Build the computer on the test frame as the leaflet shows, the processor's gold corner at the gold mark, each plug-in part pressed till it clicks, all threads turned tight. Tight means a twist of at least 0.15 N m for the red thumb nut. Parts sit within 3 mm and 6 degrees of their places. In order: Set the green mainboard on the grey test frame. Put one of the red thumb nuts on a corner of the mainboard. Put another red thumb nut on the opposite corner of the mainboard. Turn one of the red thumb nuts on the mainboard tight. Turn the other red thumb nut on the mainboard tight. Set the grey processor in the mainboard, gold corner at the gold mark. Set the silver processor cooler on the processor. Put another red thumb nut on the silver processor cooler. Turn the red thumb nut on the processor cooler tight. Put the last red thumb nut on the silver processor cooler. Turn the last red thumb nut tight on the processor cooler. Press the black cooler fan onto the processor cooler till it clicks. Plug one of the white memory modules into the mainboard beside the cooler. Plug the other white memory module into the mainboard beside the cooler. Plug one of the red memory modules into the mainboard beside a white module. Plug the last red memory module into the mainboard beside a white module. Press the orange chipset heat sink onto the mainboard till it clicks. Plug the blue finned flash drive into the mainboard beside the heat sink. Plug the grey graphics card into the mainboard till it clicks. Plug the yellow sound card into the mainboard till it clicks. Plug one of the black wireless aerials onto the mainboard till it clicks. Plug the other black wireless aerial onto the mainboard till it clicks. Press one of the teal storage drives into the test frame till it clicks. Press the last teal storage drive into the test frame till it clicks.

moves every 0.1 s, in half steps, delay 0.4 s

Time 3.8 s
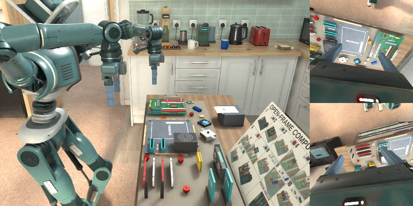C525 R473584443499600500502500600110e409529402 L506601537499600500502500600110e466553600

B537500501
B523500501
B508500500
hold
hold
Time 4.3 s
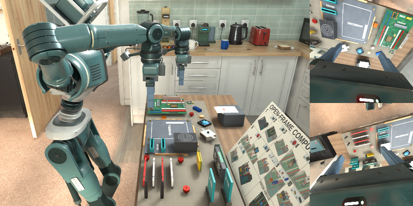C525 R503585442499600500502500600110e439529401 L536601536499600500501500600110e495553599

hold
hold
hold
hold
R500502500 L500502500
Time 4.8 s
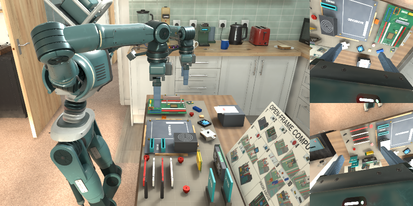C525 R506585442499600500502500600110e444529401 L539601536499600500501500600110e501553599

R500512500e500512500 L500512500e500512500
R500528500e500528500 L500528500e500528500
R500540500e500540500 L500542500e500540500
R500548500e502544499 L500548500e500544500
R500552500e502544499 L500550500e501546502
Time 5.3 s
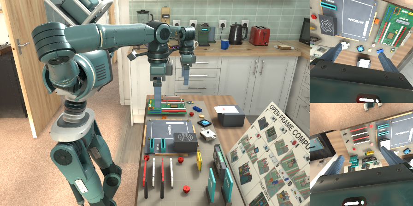C525 R506585442499600500502500600110e445529401 L540601536499600500501500600110e501553599

R500544500e500542500 L500544500e500544500
R500538500e500542500 L500538500e500540500
R500528500e498538501 L500530500e499536498
R500514500e499522503 L500514500e499520498
hold
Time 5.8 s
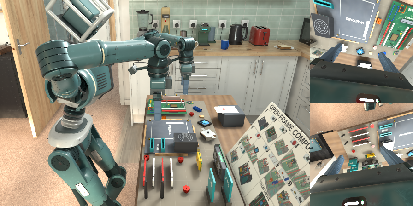C525 R506598442499600500502500600110e445539400 L540614536499600500501500600110e501563599

hold
hold
hold
hold
R499500498
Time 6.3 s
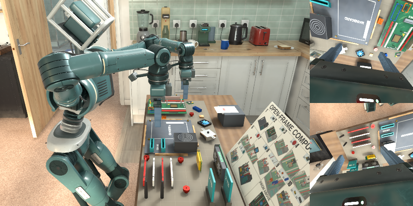C525 R506602442499600500502500600110e445547401 L540618536499600500501500600110e501570599

R500500496500502500500
R500498488502504499500
R501498481501506497500e485504494
R500498475501510497500e480502493
R497496470503512496500e476506490
R497496465504512495500e473510488
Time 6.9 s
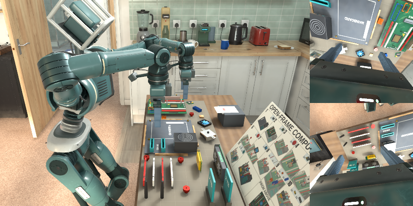C525 R506602442499600500502500600110e444547400 L540619536499600500501500600110e501570599

R496496459505514497500e472514486
R496498455505516497500e469518485
R495502453506516494500e466522484
R493504454507518496500e467526481
R492508452510518497500e467530481
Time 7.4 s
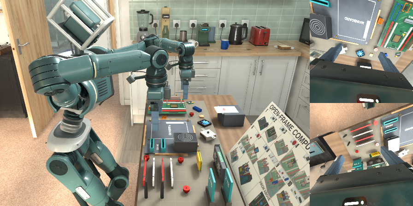C525 R506601435502600502511497599110e439549398 L540619536499600500501500600110e501570599

R490512453511518496500e467534481
R491516455511516496500e470538482
R491522459512516498500e474542482
R494528464513514500500
R498532471515512499500
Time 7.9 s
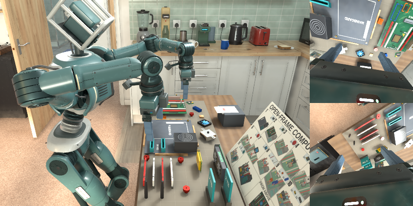C525 R504602422507599509527489596110e429556393 L540619536499600500501500600110e501570599

R499536478515510499500e488554486
R502538487514508501500e498554488
R509540495515506503500e508554489
R514540504514502501500e513554491
R518540513513498502500e523552492
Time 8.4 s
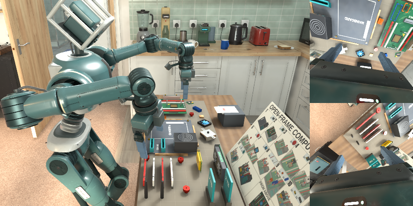C525 R502609412512597521540476589110e423568388 L540619536499600500501500600110e501570599

R524538519511496503500e532546496
R527536524509494504500
R528532530506492503500e541538500
R530526534504490503500e543524504 Le499496498
R531522536501490502500e546516505
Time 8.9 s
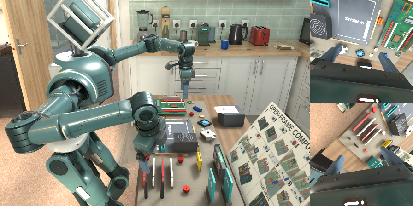C525 R505620411512593534543464583110e425583385 L540619536499600500501500600110e501570599

R538516541496488502500e555508509 Le498500501
R534512538495486503500e555500509
R531506531492488502500e550494509
R530502529489488501500e548488513 Le500500500
R528496526488488500500e544482515 Le500500500
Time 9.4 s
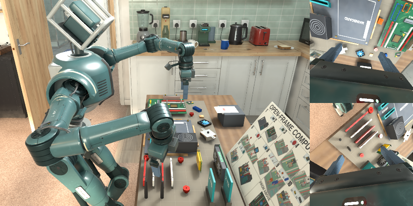C525 R513628419506591540538461584110e437592386 L539619536499600500501500600110e501570599

R528494521487490500500e542476514 Le500500500
R525492516484492500500e538474516
R522488511484492500500e534470516
R522486506484494500500e529466516
R520484503483494498500e524468514
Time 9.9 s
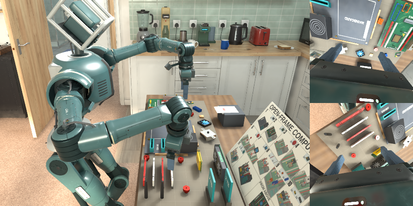C525 R522629428500595532527469591110e451590389 L540619536499600500501500600110e501570599

R515484499485496497500e521470514
R513484495486498499500e516470512
R512484493486498499500e513474511
R511484494487498498500e510474510
R509486495489498497500e508476510
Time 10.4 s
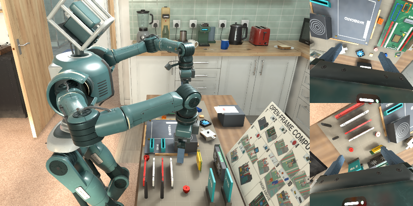C525 R528626431498599517521484597110e460581393 L540619536499600500501500600110e501570599

R508488493490500499500e505478509
R506490494493500499500
R503492496496500500500
R502496499497500499500
hold
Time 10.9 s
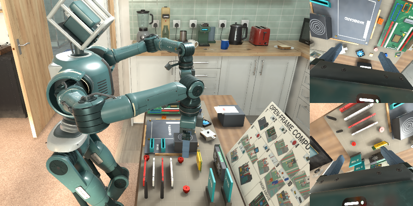C525 R532621429500600504518496598110e463574396 L540619536499600500501500600110e501570599

R500500500
hold
hold
R499522494500502500460 L496510523500488500494
R500548487500506500460 L494520547500472500500
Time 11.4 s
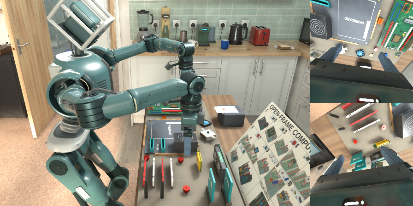C525 R532620428500600500519500598110e464572397 L540619536499600500501500600110e501570599

R501572481500510500460 L489528568500454500500
R501586477500512500460e492524490 L486534578500438500500
R498586476500514500460e493520492 L487534580500430500500
R500576479500514500460 L488532575500428500500
R499566482500510500465 L490530569500426500500
R500556484500508500500 L489528568500428500500
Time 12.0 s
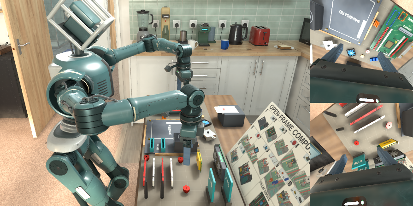C525 R533632425500600500524500597087e463575396 L538623548499600500475500597104e498572607

R500546488500506500500 L490528565500432500500
R501534493500504500500 L490528560500438500500
R500524496 L491528555500444500500
R499514498 L492528552500452500500
R500508500 L492532548500458500500
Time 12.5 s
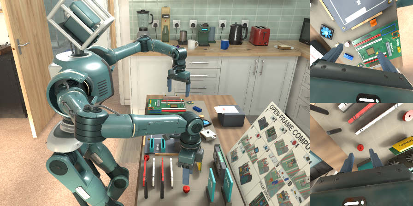C525 R532652420499600500534500594038e463582394 L535633569500600500416500554104e487576626

L493534541500464500500
L496532530500472500500
L497530520500482500500
L499524510500490500500
L501514502500496500500
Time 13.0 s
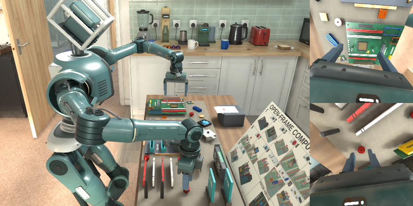C525 R532656419499600500535500594038e463583394 L532640582500600500401500514104e481580634

L500508500
hold
hold
hold
hold
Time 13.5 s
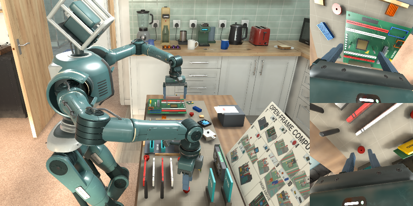C525 R532655419500600500535500594038e463583394 L532647586500600500400500501104e478583637

L496512502
L495528503500498500500e500502500
L495538503
L498540501
L500532500
L500520500
hold
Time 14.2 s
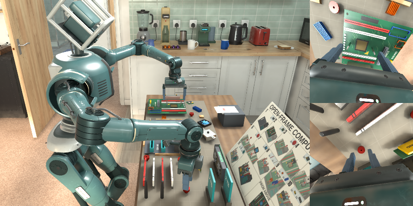C525 R532655419500600500535500594038e463583394 L531650586500600500400500501104e478583637

L501502502
L501500502500500500460
L500500500500500500460
L499500498500500500460
L500500500500500500460
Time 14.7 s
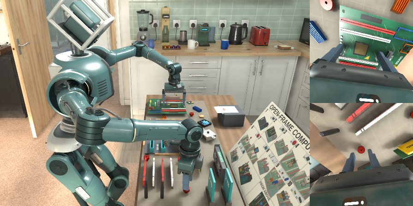C525 R532655419500600500535500594038e463583394 L531657586500600500400500500104e479586637

L500500500500500500490
L500500500500500500490
L500500500500500500490
hold
hold
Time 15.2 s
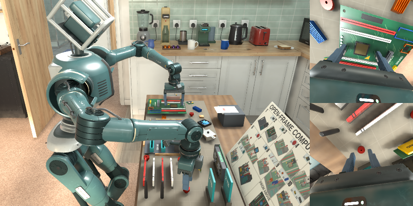C525 R532655419500600500535500594038e463583394 L531657586500600500400500500087e479586637

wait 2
L501480486
L501460465
L503454426
L502462392
L503474375e567482422
L502482374e563482415
L503486380e557488412
L503488384500502500500e550494409
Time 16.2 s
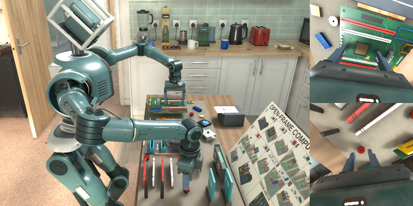C525 R532655419500600500535500594038e463583394 L531649571500600500400500500087e486583629

L503492396e540496414
L502496408
L501500422
L500506434
L501514452
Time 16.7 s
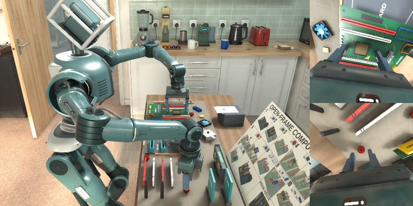C525 R532655419500600500535500594038e463583395 L532646541500600500400500501087e499580609

L501520468
L500520484
L500514496
hold
L500500500
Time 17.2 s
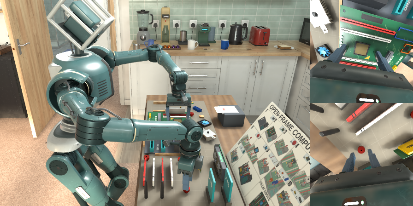C525 R532656419499600500535500594038e463583394 L532648522500600500400500501087e505582591

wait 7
L498498501
hold
hold
hold
L501500502
L501504502503500501500
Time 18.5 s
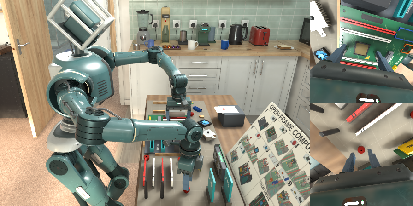C525 R532656419499600500535500594038e463583394 L532651521500600500400500501087e505584589

L501508502503498501500
L503510501
L501508502
L498508501
L498510501
L500510500
L500510500
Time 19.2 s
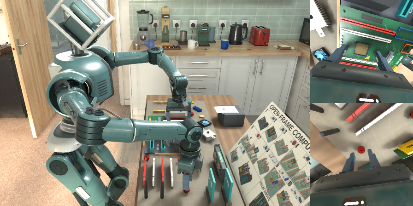C525 R532656419499600500535500594038e463583394 L533653521500600501400500500087e505584589

L500510500
L497510499
L497508499
L500508500
L500510500
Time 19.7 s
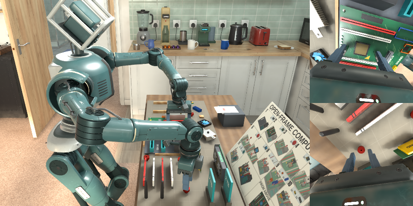C525 R532656419499600500535500594038e463583394 L533656521500600501400500500087e505586589

L500498500
hold
hold
hold
hold
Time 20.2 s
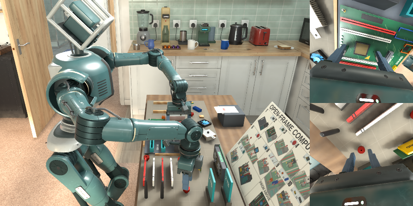C525 R532655419500600500535500594038e463583394 L533658521500600501400500500087e506587588

hold
L498500501500500500511
L497500499
hold
hold
L500498500
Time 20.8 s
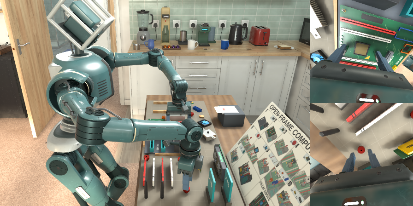C525 R532655419499600500535500594038e463583394 L533658521500600501400500500087e506587588

L500476500
L501446502
L507420517500494500500
L517410536500484500500
L536440569500466500500
L551484598500448500460
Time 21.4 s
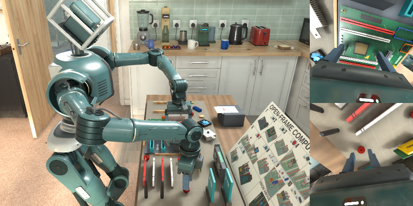C525 R532656419499600500535500594038e463583394 L532656521500600501400500500098e505586589

L558512610501438502460
L556522606500436500460
L547526595500442500460
L541532583500450500461
L534540563500462500500
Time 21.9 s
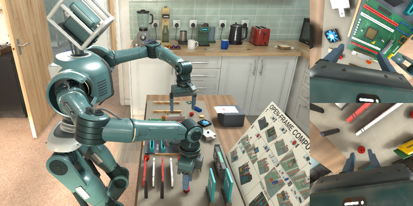C525 R532655419500600500535500594038e463583394 L540639536500600501403500476095e502578599

L526544547500472500500
L515544528502480499500
L508542514501488497500
L502530504499496498500
L500518500500498500500
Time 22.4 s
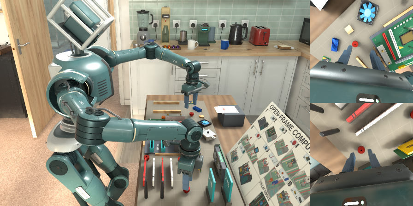C525 R532655419500600500535500594038e463583394 L552648560499600500428499431050e499583610

L500508500
L499504498
hold
hold
L500500500
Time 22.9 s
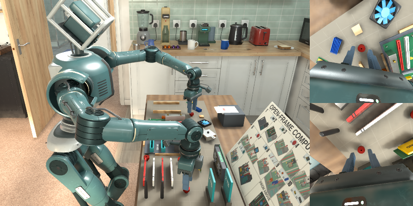C525 R532655419500600500535500594038e463583394 L555657564499600500435500424038e499588611

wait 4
L503500501
hold
hold
hold
R498516501 L500512500e501496497
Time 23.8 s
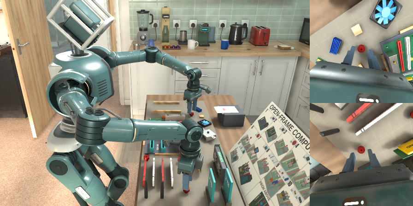C525 R532655419500600500535500594038e463583394 L555658564499600500435500424038e499588610

R496532502 L500522500e501502497
R496534502 L500522500
R500526500 L500516500
L500508500
R500504500
hold
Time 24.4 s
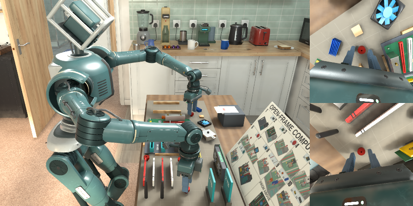C525 R532659420499600500535500594038e464584395 L555660564499600500435500424038e499588610

R500500500500500500462 L500500500500500500462
hold
hold
hold
hold
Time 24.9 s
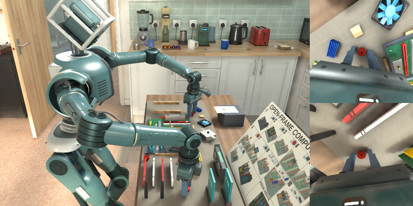C525 R532662420499600500535500594034e464585395 L555662564499600501435500424035e499589610

hold
R501476506500504500500 L492474498500494500500
R504452520500508500500 L476452493500484500500
R509440554500516500500 L440444482500468500500
R514442588500526500500 L407452471498454501500
R518454609500532500500e551468538 L388464466498442501500
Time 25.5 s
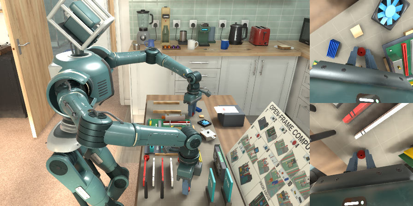C525 R532662420499600500535500594023e464585395 L554662564499600501436500423024e499588610

R522468616500536500500 L381476465499434503500
R521476618503542501500 L382482464499434503500
R521480618503544501500 L390486465499436503500
R521480618502544499500 L399490469501444502500e497484499
R521478618502542499500 L410498474502454504500e502484495
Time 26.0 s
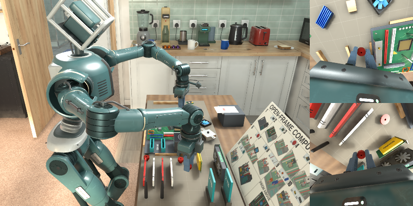C525 R535649437500600500552500585023e471579400 L536649558500600500465500406024e494581618

R520480612502540499500 L424508478499464503500e504494491
R521482605500536500500 L439518481499472503500e507504492
R519488592500528500500 L458526486499482503500e509510491
R515498583502524499500 L475530491500488500500
R513510570502520499500 L489526497500492500500
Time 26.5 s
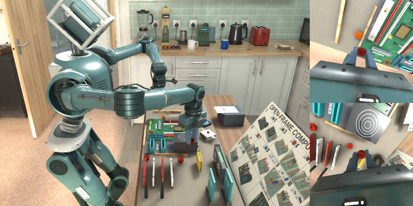C525 R541642470500600500581500558023e488574418 L507646550500600501519501402024e492576621

R510518556500514500500 L497518499
R506526536500510500500
R503530519502506499500 L500502500
R502526508502504499500
R501518502
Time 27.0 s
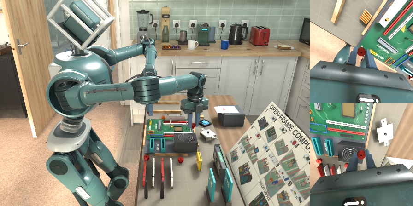C525 R546641494500600500594500534023e498573437 L497652546499600500536501407024e494579618

R500508500
R500502500
hold
hold
hold
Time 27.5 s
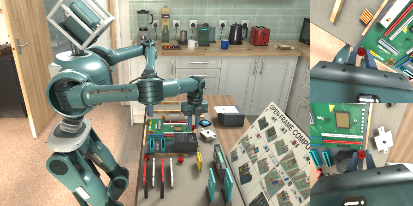C525 R547647500500600501596500528023e501576442 L497653546499600500536501407024e494580618

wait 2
R500502500 L502502499
R499508498498500501500 L502504499
R498512496 L502506499499500498500
R499512498498500501500
R500510500 L500502500
R500510500 L500502500
R500512500
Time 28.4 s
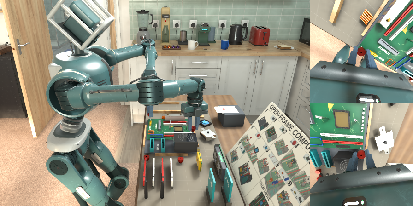C525 R547649500500600500596500529023e501577442 L497654546499600500536500407024e494580618

R500512500 L500502500
R500510500
R499510498 L500502500
R499512498
R500512500 L499502498
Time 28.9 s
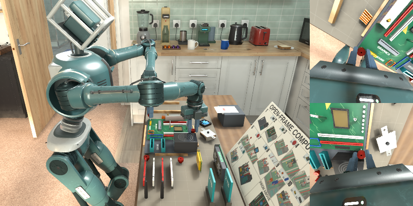C525 R547652500499600500596501529023e501578443 L497655546499600500536500407024e494580618

R500510500
R500510500 L500502500
R500512500 L500506500
R500512500e500498504 L500510500
R500510500 L500512500
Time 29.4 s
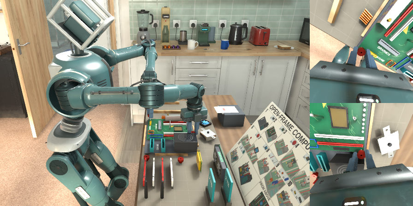C525 R547655500499600499596501529023e501580443 L497655546499600500536500407024e494581618

R500508500 L500510500
R500500500 L500500500
hold
hold
hold
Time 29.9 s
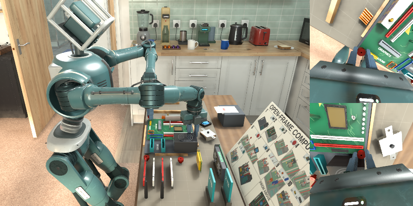C525 R547658500499600499596501528022e502581444 L497657546499600500536500407024e494582618

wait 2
R500500500500496500510 L500500500500496500510
R500500500500492500505 L500500500500474500507
R500500500500486500500 L500500500500448500500
R500500500500484500500 L500500500500424500500
R500500500500486500500 L500500500500410500500
R500500500500488500500 L500500500500418500500e500498500
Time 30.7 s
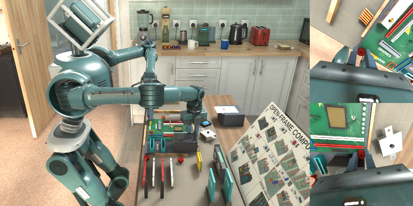C525 R547658500499600499596501528025e502581444 L497657546499600500537500407027e494582618

R500500500500500500493 L500500500500442500489
R500500500500542500500 L500500500500492500500
R500500500501584502500 L500500500498540501500
R500500500501604502500 L500500500500576500500
R500500500500604500495 L500500500500596500494e501494497
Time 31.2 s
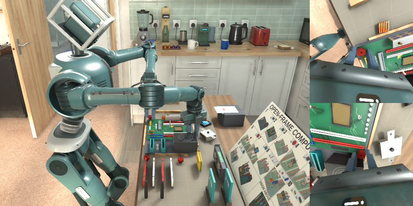C525 R547658500499600499591501540027e502581444 L497657546500600499587500451031e494583618

R500500500500582500500 L500500500500602500500
R500500500500548500510 L500500500500602500500
R500500500500482500504 L498500501500602500500
R500500500500422500500e501502502 L498500501502604499500e503492496
R500500500499398498500 L498500501502604499500
